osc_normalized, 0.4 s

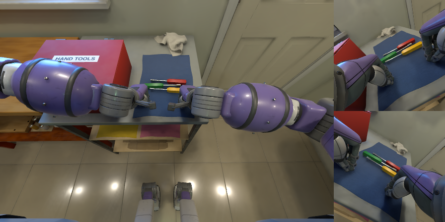R 408 -58 867, 0 12 -99, 100 0 0, 0, tips 14 43 124, 21 51 126, 4 50 125, -12 49 122. L 413 82 867, 0 -12 -99, -100 1 0, 0, tips 14 -44 125, 21 -51 126, 4 -49 125, -13 -48 122. Base. Head 0 62. Camera 143 0 1316, 47 0 -88, 0 -100 0

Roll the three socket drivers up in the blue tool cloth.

[-0.017, -0.008, 0.031, -0.015, -0.013, -0.014, 0.89, -0.001, -0.076, 0.012, 0.001, 0.063, 0.009, -0.003, 0.040, 0.001, 0.000, 0.036, -0.001, -0.020, 0.014, 0.027, 0.028, -0.014, -0.001, 0.94, 0.000, 0.077, 0.014, 0.000, -0.068, 0.015, 0.001, -0.039, 0.008, 0.000, -0.033, -0.001, 0.000, 0.000, 0.000, 0.000, 0.000]
